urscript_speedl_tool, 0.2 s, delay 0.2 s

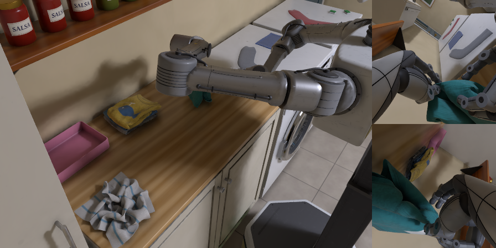R 77 749 1164, -64 10 76, -76 0 -65, 43, tips 14 21 134, 25 81 135, 6 81 135, -11 81 131. L 42 698 1205, -7 88 46, -57 35 -75, 0, tips 19 -50 132, 28 -63 136, 5 -61 136, -12 -55 132. Base. Camera 915, 0 67 75, 100 0 0

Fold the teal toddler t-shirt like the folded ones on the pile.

speedl(in_tool([0.007, -0.019, -0.087, 0.11, 0.08, 0.03]), a=5) # right
rq_move(132) # right
set_thumb([-0.001, -0.007, 0.000]) # right
set_index([0.000, 0.008, 0.000]) # right
set_middle([0.000, 0.008, 0.000]) # right
set_ring([0.000, 0.008, 0.000]) # right
speedl(in_tool([0.000, 0.000, 0.000, 0.00, 0.00, 0.00]), a=5) # left
rq_move(255) # left
set_thumb([0.000, 0.000, 0.000]) # left
set_index([0.000, 0.000, 0.000]) # left
set_middle([0.000, 0.000, 0.000]) # left
set_ring([0.000, 0.000, 0.000]) # left
set_base([0.000, 0.000, 0.00])
